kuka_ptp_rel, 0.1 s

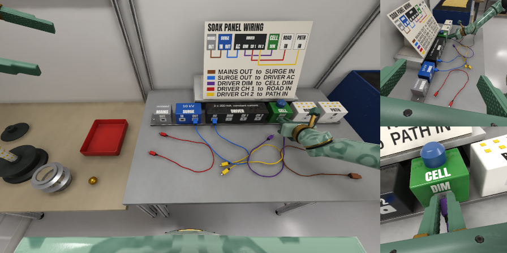R joints 60 67 -96 97 -10 -39 -60, 552 -408 58, 88 -3 -48, -3 -100 1, 12. L joints 46 72 -12 106 -73 90 -84, 419 287 433, 23 -89 -39, -96 -16 -22, 110. Torso joints 395. Base. Head 0 52. Camera 120 0 565, 62 0 -79, 0 -100 0

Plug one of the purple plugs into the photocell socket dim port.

R: GRIP(0.3)
